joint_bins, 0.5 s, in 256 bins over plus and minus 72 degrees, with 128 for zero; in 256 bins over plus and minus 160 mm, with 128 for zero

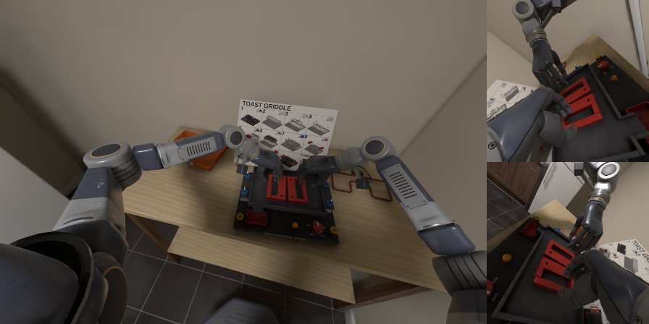R joints 39 63 -66 72 93 -77 -62, 550 -128 120, 7 11 -99, 11 99 11, 24, tips 15 27 124, 21 66 125, 4 67 126, -13 67 122, -28 69 109. L joints 31 79 -91 77 103 -49 -41, 542 10 119, 8 -10 -99, -22 97 -11, 24, tips 15 -28 124, 20 -67 125, 3 -66 125, -13 -67 122, -28 -69 109. Torso joints 624. Base. Camera 114 17 628, 69 15 -71, 21 -98 0

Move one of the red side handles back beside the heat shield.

127 125 127 124 127 129 122 65 128 128 128 128 128 128 128 128 128 128 128 128 128 128 128 126 123 127 124 127 129 123 64 128 128 128 128 128 128 128 128 128 128 128 128 128 128 128 128 128 128 128
